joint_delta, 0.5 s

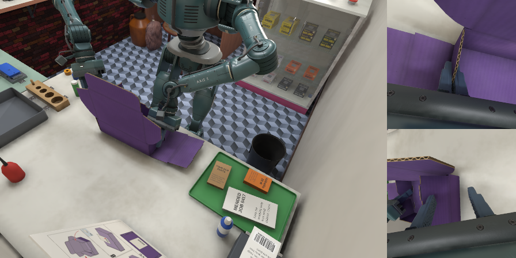R joints 89 43 -99 101 80 -48 57, 541 -103 926, 37 41 -83, 14 -91 -39, 60. L joints 88 37 -116 100 49 -54 82, 546 161 824, 51 -1 -86, -2 -100 0, 3. Torso joints 379. Base. Camera 977 467 1495, -62 -25 -74, -45 89 8

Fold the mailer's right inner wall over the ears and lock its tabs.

R473457491499407525575501 L495499498496499506500501 B500500500
